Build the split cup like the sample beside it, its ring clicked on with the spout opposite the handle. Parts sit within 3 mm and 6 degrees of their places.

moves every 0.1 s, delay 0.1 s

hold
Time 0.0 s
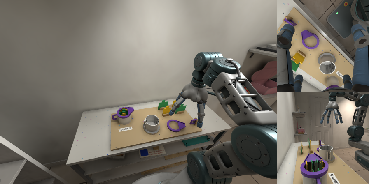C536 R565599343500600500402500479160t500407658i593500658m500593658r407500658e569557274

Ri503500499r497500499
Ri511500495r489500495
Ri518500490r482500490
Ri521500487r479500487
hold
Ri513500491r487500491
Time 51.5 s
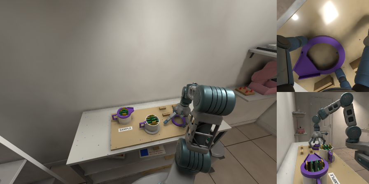C536 R579657375500600500469500595097t500442657i622500640m500557657r377500639e562558314

R493469498500499500500i493500505r507500506
R486461496500497500500t500546484i493500505m500433466r507500506e493496479
R475460494500497500500i493500505m500433465r507500505e491497478
R468463492499497500500i493500505r507500505
R460470490499496500500i493500505m500433466
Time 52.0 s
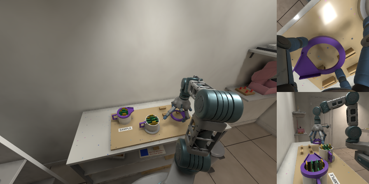C536 R569639373500600501465499594095t500443657i611500648m500558657r388500648e558556304

R456475489500496500500i493500504r507500504
R454480487500496500500i493500504r506500504
R453484487499496500500i492500504r506500503
R452488488499496500500i493500504r505500503
R451491488499497501500
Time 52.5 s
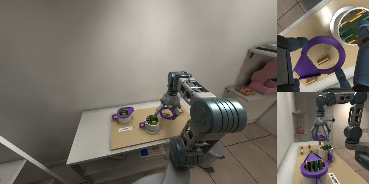C536 R545628367501600501459500591095t500443656i601500654m500558657r396500653e552556295

R452496487499497501500i496500502r504500502
R455500488499497500500
R466505491500498500500
R479509495500499501500r502500501
R491508498
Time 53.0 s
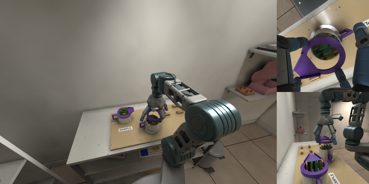C536 R525629362501600500455500589095t500443656i597500656m500558657r400500655e548557294

R497505499
R499502500
R500501500
hold
hold
hold
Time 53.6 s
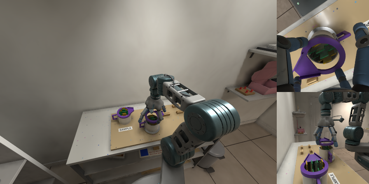C536 R524631361500600500455500589095t500443656i597500656m500558657r401500656e548557294

R501506500
R502513499500501500500
R501515499
R500512499
R500509500
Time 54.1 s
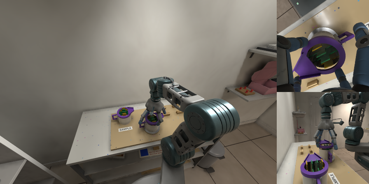C536 R525636361500600500456500590095t500443656i597500656m500558657r401500656e548557294

R500506500
R500505500
R500505500
R500506500
R500507500
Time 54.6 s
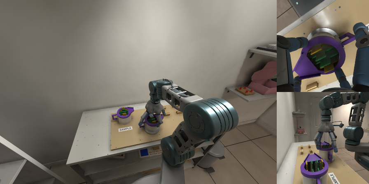C536 R525639361500600500456500590095t500443656i597500656m500558657r401500656e547556295

R500509500
R500512500
R500515500
R500517500
hold
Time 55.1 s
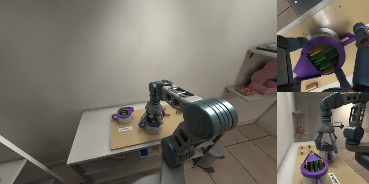C536 R524640362499600502456498590095t500443656i597500656m500558657r401500656e547556296

R501515500
R501509500
R501504500
R501500500
R501496500
hold
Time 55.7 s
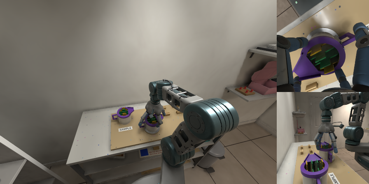C536 R525639361500600501456499590095t500444656i597500656m500558657r401500656e548557294

R500497500
hold
hold
hold
R500500500
R500501500
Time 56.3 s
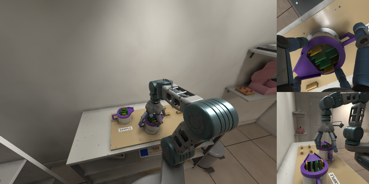C536 R525639361500600500456500590095t500444656i597500656m500558657r401500656e547557295

R500502500
hold
R500501499
hold
hold
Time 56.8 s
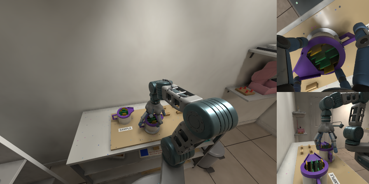C536 R525639361500600501456499590095t500444656i597500656m500558657r401500656e547556295

R501500500t500535491m500446480r501500500
R501499500t500512498m500480497
Rt500499500m500501500r499500500
R500498500t500497500m500503500r499500500
R500490500t500495500m500504500
R500479500t500483501i513500493m500516500r488500493
R500467497t500479501i518500490m500519500r486500491
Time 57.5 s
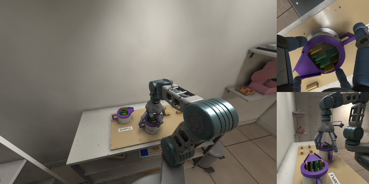C536 R525636361500600500456500590104t500439656i597500656m500562657r401500656e548557294

R501458493t500484501i519500488r485500491e506502491
R502456483i515500489r487500490
R503460473i511500491m500502500r488500491
R504470463
R504479458i504500496r495500495
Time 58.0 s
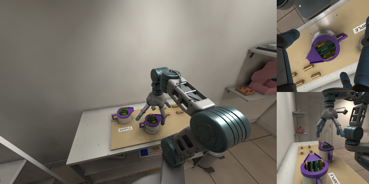C536 R526614350500600501456499590140t500420657i622500640m500579658r379500641e553560283

R504488464i502500498r497500497
R503493475
R501498487
hold
hold
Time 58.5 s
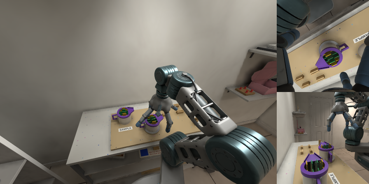C536 R527611339500600501456499590140t500420657i624500638m500579658r376500638e557564276

R500500500
hold
hold
hold
hold
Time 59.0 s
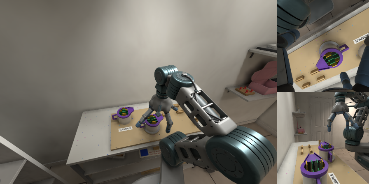C536 R527611339500600500456500590140t500420657i624500638m500579658r376500638e557564276

hold
hold
hold
hold
hold
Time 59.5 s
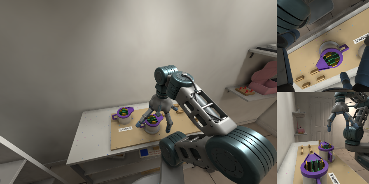C536 R527611339500600500456500590140t500420657i624500638m500579658r376500638e557564276

done
